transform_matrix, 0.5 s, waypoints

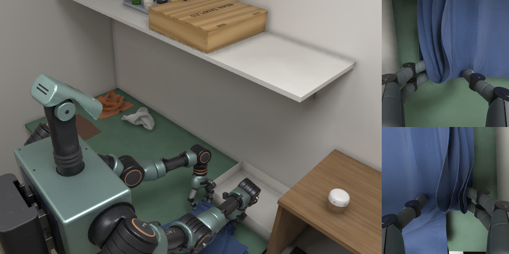R 597 -80 63, -12 22 -97, 99 1 -12, 59, tips 0 -38 146, 12 37 147, -12 37 147. L 596 76 62, -12 -23 -97, -99 -2 12, 55, tips 0 37 145, 12 -35 147, -12 -35 147. Base. Camera -175 -705 1243, 54 61 -58, 77 -64 4
right matrix: 0.016 0.992 -0.124 0.597 0.974 0.012 0.224 -0.080 0.224 -0.124 -0.967 0.063; gripper: 0.059; thumb: 0.000 -0.038 0.146; index: 0.012 0.037 0.147; middle: -0.012 0.037 0.147
left matrix: 0.045 -0.992 -0.116 0.596 -0.973 -0.017 -0.230 0.076 0.226 0.124 -0.966 0.062; gripper: 0.055; thumb: 0.000 0.037 0.145; index: 0.012 -0.035 0.147; middle: -0.012 -0.035 0.147
base: 0.000 0.000 0.000

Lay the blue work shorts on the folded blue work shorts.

right matrix: -0.178 0.904 0.387 0.645 0.921 0.015 0.389 -0.081 0.346 0.426 -0.836 0.083; gripper: 0.058; middle: -0.012 0.038 0.147
left matrix: -0.148 -0.904 0.402 0.644 -0.928 -0.014 -0.372 0.079 0.342 -0.428 -0.836 0.082; index: 0.012 -0.036 0.147
